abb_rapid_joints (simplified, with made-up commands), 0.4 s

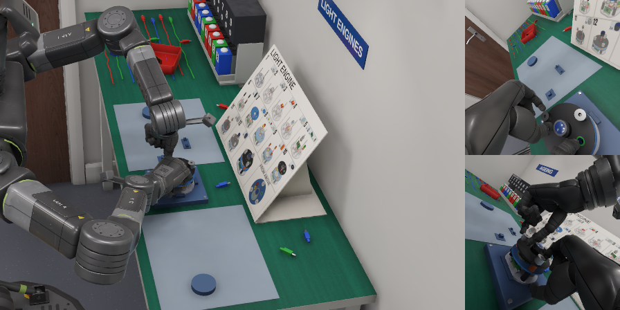R joints 110 58 -120 131 -2 -24 91, 465 -72 61, 36 40 -84, 56 63 54, 29, tips 15 17 124, 15 77 126, 7 44 75, -10 40 66, -21 39 60. L joints 119 -2 -108 84 103 -111 165, 461 10 85, 0 1 -100, -7 -100 -1, 12, tips 15 -28 125, 15 -66 125, 6 -43 72, -10 -40 66, -22 -39 60. Torso joints 178. Base. Camera 164 -1469 1246, 24 76 -60, 97 -25 8
T_ROB_R: MoveAbsJ [110.5,57.8,-119.7,131.0,-2.1,-23.6,91.0], v10, fine, tool0;
T_ROB_R: g_MoveTo 28.7;
T_ROB_R: Set_thumb [14.9,16.5,124.1];
T_ROB_R: Set_index [15.1,76.7,125.8];
T_ROB_R: Set_middle [6.5,43.7,74.5];
T_ROB_R: Set_ring [-9.9,40.5,66.0];
T_ROB_R: Set_little [-21.1,38.8,59.8];
T_ROB_L: MoveAbsJ [119.4,-2.1,-107.7,84.0,103.0,-111.5,165.2], v10, fine, tool0;
T_ROB_L: g_MoveTo 11.9;
T_ROB_L: Set_thumb [14.9,-27.8,124.6];
T_ROB_L: Set_index [14.8,-66.2,125.3];
T_ROB_L: Set_middle [6.4,-43.1,71.7];
T_ROB_L: Set_ring [-9.9,-40.4,66.0];
T_ROB_L: Set_little [-21.5,-39.1,59.6];
Set_torso [178.5];
Set_base [0.0,0.0,0.0];

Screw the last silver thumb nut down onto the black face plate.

T_ROB_R: MoveAbsJ [110.7,57.5,-120.2,130.8,-1.6,-23.6,90.9], v10, fine, tool0;
T_ROB_R: g_MoveTo 25.9;
T_ROB_R: Set_thumb [14.9,16.6,124.1];
T_ROB_R: Set_index [15.7,71.7,125.4];
T_ROB_R: Set_middle [5.7,43.6,74.6];
T_ROB_R: Set_ring [-10.0,40.5,65.9];
T_ROB_R: Set_little [-20.8,38.7,59.8];
T_ROB_L: MoveAbsJ [119.4,-1.9,-107.7,84.3,102.9,-111.3,165.2], v10, fine, tool0;
T_ROB_L: g_MoveTo 2.6;
T_ROB_L: Set_thumb [15.0,-34.7,124.7];
T_ROB_L: Set_index [15.9,-60.4,125.3];
T_ROB_L: Set_middle [6.4,-43.2,74.0];
T_ROB_L: Set_ring [-9.9,-40.2,65.4];
T_ROB_L: Set_little [-20.9,-38.8,59.3];
Set_base [0.0,-0.1,0.0];
